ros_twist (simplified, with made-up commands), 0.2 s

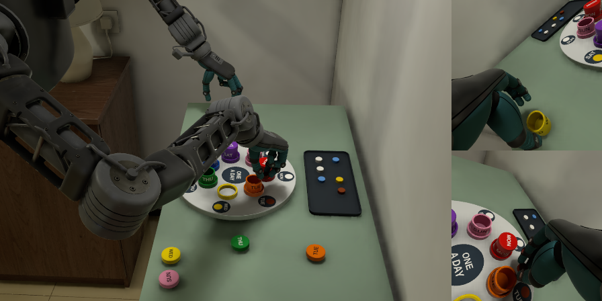R 515 5 73, 0 -1 -100, 80 60 -1, 9, tips 15 32 125, 24 57 126, 6 57 125, -10 40 62. L 382 367 63, 0 -1 -100, -98 18 0, 59, tips 14 -10 125, 24 -84 126, 7 -83 126, -10 -40 66. Base. Camera 493 -952 799, -6 82 -57, 100 7 -1

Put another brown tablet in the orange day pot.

right_twist: {linear: {x: -0.087, y: -0.006, z: -0.020}, angular: {x: 0.00, y: 0.02, z: -0.10}}
right_gripper: {position: 0.000}
right_thumb: {thumb_x: 0.000, thumb_y: 0.000, thumb_z: 0.000}
right_index: {index_x: 0.000, index_y: 0.000, index_z: 0.000}
right_middle: {middle_x: 0.000, middle_y: 0.000, middle_z: 0.000}
right_ring: {ring_x: 0.000, ring_y: 0.000, ring_z: 0.000}
left_twist: {linear: {x: 0.000, y: 0.000, z: 0.000}, angular: {x: 0.00, y: 0.00, z: 0.00}}
left_gripper: {position: 0.059}
left_thumb: {thumb_x: 0.000, thumb_y: 0.000, thumb_z: 0.000}
left_index: {index_x: 0.000, index_y: 0.000, index_z: 0.000}
left_middle: {middle_x: 0.000, middle_y: 0.000, middle_z: 0.000}
left_ring: {ring_x: 0.000, ring_y: 0.000, ring_z: 0.000}
cmd_vel: {linear: {x: 0.000, y: 0.000}, angular: {z: 0.00}}
